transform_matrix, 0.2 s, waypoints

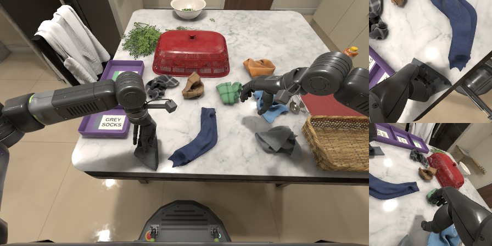R 464 -232 132, 0 0 -100, 82 57 0, 57, tips 15 11 124, 21 82 125, 4 83 125, -13 83 122, -27 85 109. L 334 129 58, -68 14 -72, -71 15 69, 1, tips 17 -42 123, 20 -59 126, 5 -56 125, -12 -51 122, -28 -52 110. Base. Head 0 52. Camera 107 -1 561, 55 0 -84, 0 -100 0
right matrix: -0.573 0.819 0.001 0.464 0.819 0.573 0.000 -0.232 -0.001 0.000 -1.000 0.132; gripper: 0.057; thumb: 0.015 0.011 0.124; index: 0.021 0.082 0.125; middle: 0.004 0.083 0.125; ring: -0.013 0.083 0.122; little: -0.027 0.085 0.109
left matrix: -0.205 -0.708 -0.675 0.334 -0.979 0.150 0.140 0.129 0.002 0.690 -0.724 0.058; gripper: 0.001; thumb: 0.017 -0.042 0.123; index: 0.020 -0.059 0.126; middle: 0.005 -0.056 0.125; ring: -0.012 -0.051 0.122; little: -0.028 -0.052 0.110
base: 0.000 0.000 0.000
head: 0.001 0.906

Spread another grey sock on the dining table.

right matrix: -0.573 0.819 0.001 0.463 0.819 0.573 0.000 -0.232 -0.001 0.001 -1.000 0.132; gripper: 0.056; ring: -0.012 0.083 0.122; little: -0.028 0.084 0.109
left matrix: -0.205 -0.745 -0.634 0.343 -0.979 0.156 0.133 0.130 -0.001 0.648 -0.761 0.054; gripper: 0.000; thumb: 0.019 -0.068 0.109; index: 0.020 -0.041 0.118; middle: 0.005 -0.047 0.121; ring: -0.012 -0.052 0.122
head: -0.001 0.904
